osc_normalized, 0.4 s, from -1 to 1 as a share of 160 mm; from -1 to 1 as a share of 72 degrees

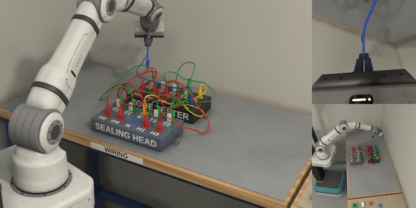R 788 327 174, 42 48 -77, -75 66 1, 3. Base. Camera -534 -1001 805, 65 63 -43, 70 -71 2

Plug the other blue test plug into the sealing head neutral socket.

[-0.125, 0.173, -0.018, 0.010, -0.004, 0.235, 0.92, 0.000, 0.000, 0.000]
